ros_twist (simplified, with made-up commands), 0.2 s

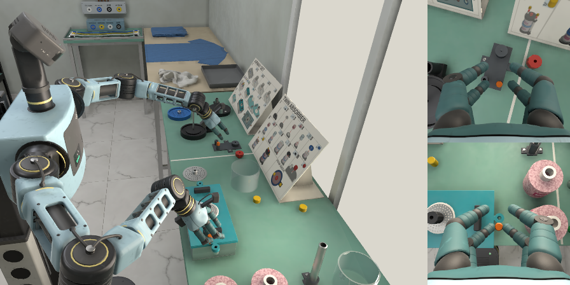R 496 -224 135, 57 0 -82, 0 -100 0, 29, tips 18 -23 131, 19 23 131, -19 14 129, -19 -14 130. L 662 405 92, 55 16 -82, 27 -96 0, 33, tips 18 25 131, 19 -24 131, -19 -25 131, -19 25 131. Base. Camera 335 -891 885, 19 82 -54, 98 -20 3

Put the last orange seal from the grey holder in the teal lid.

right_twist: {linear: {x: 0.000, y: 0.000, z: 0.000}, angular: {x: 0.00, y: 0.00, z: 0.00}}
right_gripper: {position: 0.030}
right_thumb: {thumb_x: 0.000, thumb_y: 0.000, thumb_z: 0.000}
right_index: {index_x: 0.000, index_y: 0.000, index_z: 0.000}
right_middle: {middle_x: 0.000, middle_y: 0.000, middle_z: 0.000}
right_ring: {ring_x: 0.000, ring_y: 0.000, ring_z: 0.000}
left_twist: {linear: {x: -0.004, y: -0.005, z: -0.102}, angular: {x: 0.00, y: 0.00, z: 0.00}}
left_gripper: {position: 0.028}
left_thumb: {thumb_x: 0.000, thumb_y: -0.010, thumb_z: 0.000}
left_index: {index_x: 0.000, index_y: 0.008, index_z: -0.001}
left_middle: {middle_x: 0.000, middle_y: 0.008, middle_z: -0.001}
left_ring: {ring_x: 0.000, ring_y: -0.013, ring_z: -0.001}
cmd_vel: {linear: {x: 0.000, y: 0.000}, angular: {z: 0.00}}
